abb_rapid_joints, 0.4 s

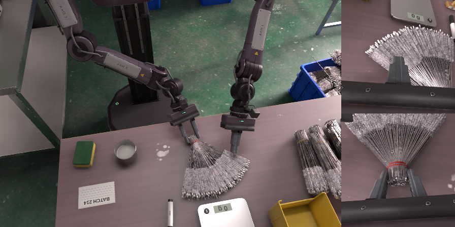R joints 27 -5 -87 56 31 -41 -131, 500 165 22, 76 23 -61, 29 -96 0, 35. L joints 37 58 -78 82 1 -8 -89, 592 296 64, 74 -26 -63, -11 -96 27, 0. Torso joints 785. Camera 952 25 931, -54 7 -84, 17 99 -2
T_ROB_R: MoveAbsJ [27.2,-5.2,-87.0,56.0,31.3,-41.0,-131.3], vmax, fine, tool0;
T_ROB_R: g_MoveTo 35.5;
T_ROB_L: MoveAbsJ [36.7,58.0,-77.9,81.6,1.0,-8.1,-89.5], vmax, fine, tool0;
T_ROB_L: g_MoveTo 0.0;
Set_torso [785.0];

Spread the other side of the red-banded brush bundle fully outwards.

T_ROB_R: MoveAbsJ [27.1,-5.3,-87.3,55.6,31.6,-40.5,-131.1], vmax, fine, tool0;
T_ROB_R: g_MoveTo 91.0;
T_ROB_L: MoveAbsJ [37.9,64.6,-77.2,90.9,-1.4,-11.1,-90.4], vmax, fine, tool0;
T_ROB_L: g_MoveTo 43.2;
